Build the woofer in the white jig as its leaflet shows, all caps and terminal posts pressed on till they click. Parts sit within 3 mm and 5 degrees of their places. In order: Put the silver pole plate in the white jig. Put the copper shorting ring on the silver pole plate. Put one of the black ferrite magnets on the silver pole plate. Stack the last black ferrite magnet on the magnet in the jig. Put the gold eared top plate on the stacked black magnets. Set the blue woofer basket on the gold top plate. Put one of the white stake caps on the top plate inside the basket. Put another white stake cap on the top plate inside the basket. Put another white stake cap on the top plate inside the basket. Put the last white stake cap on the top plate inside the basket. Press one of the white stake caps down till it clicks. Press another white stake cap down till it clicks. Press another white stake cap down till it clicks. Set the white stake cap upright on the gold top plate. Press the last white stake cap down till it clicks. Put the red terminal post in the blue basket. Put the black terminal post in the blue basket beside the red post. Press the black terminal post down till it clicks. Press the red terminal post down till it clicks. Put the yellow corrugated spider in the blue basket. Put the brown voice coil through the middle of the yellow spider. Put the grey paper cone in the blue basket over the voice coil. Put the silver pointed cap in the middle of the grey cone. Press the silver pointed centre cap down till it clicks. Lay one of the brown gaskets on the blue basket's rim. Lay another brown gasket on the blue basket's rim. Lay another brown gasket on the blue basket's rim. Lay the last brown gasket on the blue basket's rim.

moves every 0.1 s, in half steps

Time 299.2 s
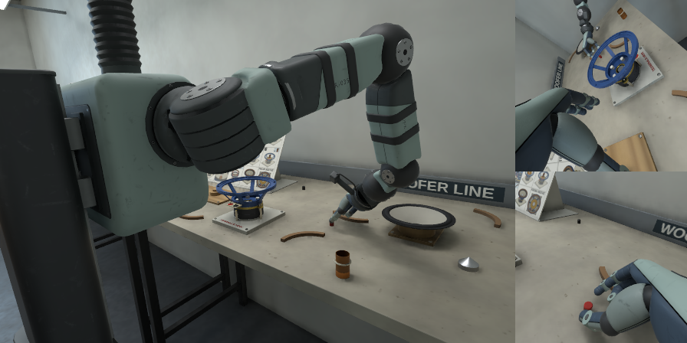C514 R545581441443577530548500588015t513520604i513559606m505537563r492534555e550485378 L447545500500600500408500539080t513518600i517407603m503403601r489403598e367489479

R495508502
R495508502
R496508500
R499508497
R499508497
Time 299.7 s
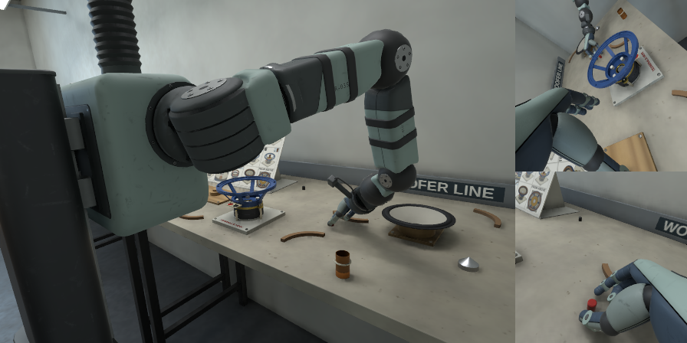C514 R545584441443577530548500588015t513520604i513559606m505537563r492534555e550488379 L447545500500600500408500539080t513518600i517407603m503403601r489403598e367489479

R499508497
R501508498
R501506498
R499506497
R499498497
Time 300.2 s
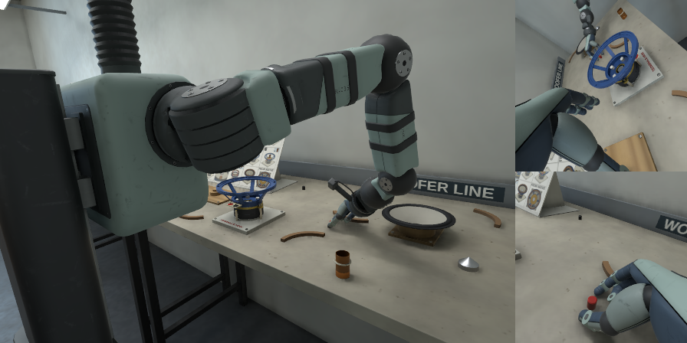C514 R545585441443577531548500588015t513520604i513559606m505537563r492534555e550489379 L447545500500600500408500539080t513518600i517407603m503403601r489403598e367489479

Rt499500500
hold
hold
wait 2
R501496494
R501492494t500501500i500497500
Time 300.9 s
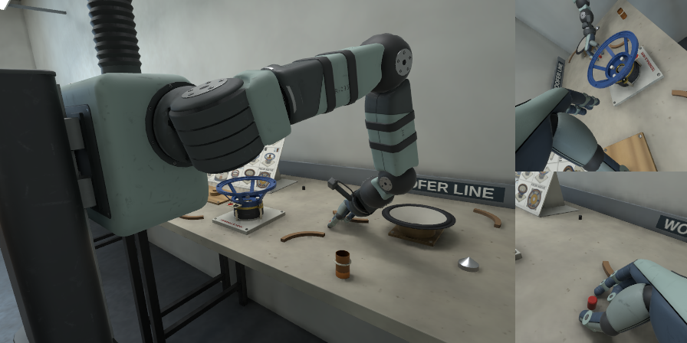C514 R545585441443577530547500588015t513520604i513559606m505537563r492534555e550489379 L447545500500600500408500539080t513518600i517407603m503403601r489403598e367489479

Rt500505500i500493500
hold
Rt500504500i501493499
Rt500504500i501493500
Rt500504500i501494500
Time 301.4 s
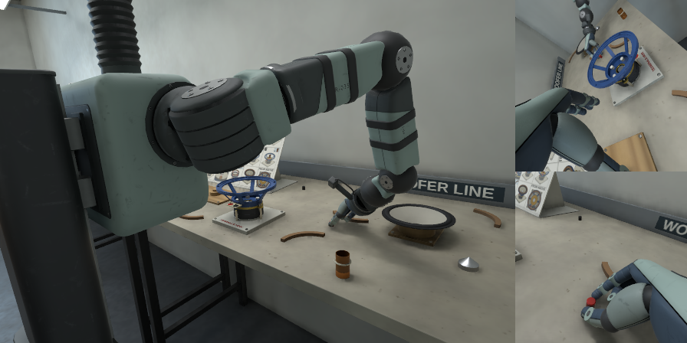C514 R545584441443577530548500588005t513525604i513550606m505537563r492534555e550488379 L447545500500600500408500539080t513518600i517407603m503403601r489403598e367489479

Rt500504500i500495500
Rt500501500
Rt500505499i501494498m500500499r500500499
Rt501509497i502490496m501500497r500500497
R500496496t501510497i502490496
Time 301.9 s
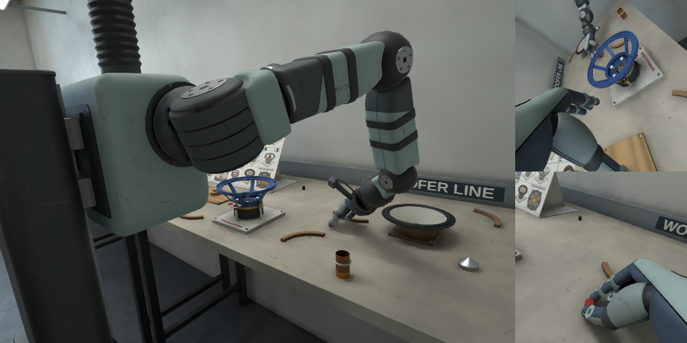C514 R545584441443577530548500588002t513527605i514546606m505537562r492534554e550488379 L447545500500600500408500539080t513518600i517407603m503403601r489403598e367489479

R500484496t501512496i502489496m500500497
R496470498t501508498i501493498m500500497r500500498
R488454501500498500500t500505499i500495499r500500498
R478442505499496502500t501504499m500500497r500500498
R461432512500494504500r500501499
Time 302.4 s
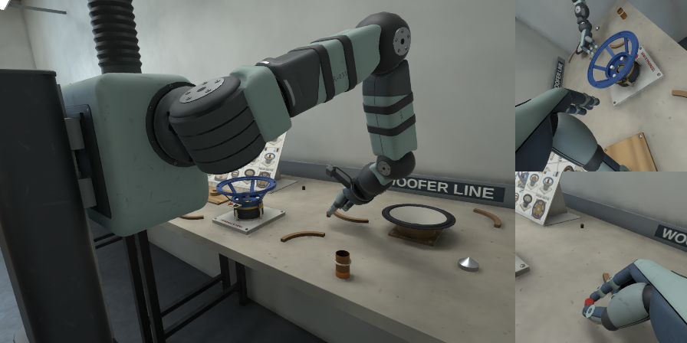C514 R543576441443577529546500589002t512527604i513547606m505537557r492534551e548480378 L447545500500600500408500539080t513518600i517407603m503403601r489403598e367489479

R445428518500492504500m500500499
R431428524497490505500
R420430528497490507500
R413434529498488508500
R410440530498488508500
